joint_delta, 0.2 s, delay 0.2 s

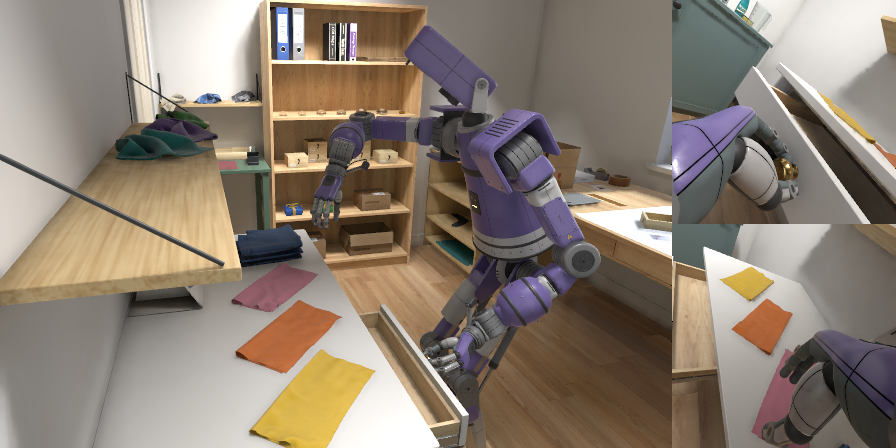R joints 113 51 -98 116 72 -48 23, 480 -81 983, 0 0 -100, 66 75 1, 58, tips 15 10 124, 21 83 125, 4 83 125, -13 84 122. L joints -13 18 -9 92 74 39 32, 324 304 728, 93 -23 -29, -24 -97 0, 21, tips 15 -29 123, 21 -63 125, 5 -67 125, -13 -60 122. Torso joints 455. Base. Camera 827 1241 1460, -25 -91 -33, -97 26 2

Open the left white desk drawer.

R501501500503498499503500t500500500i500500500m500500500r500500500 L486501500502496512510485t504470487i499518493m500511496r500500500 B500500500
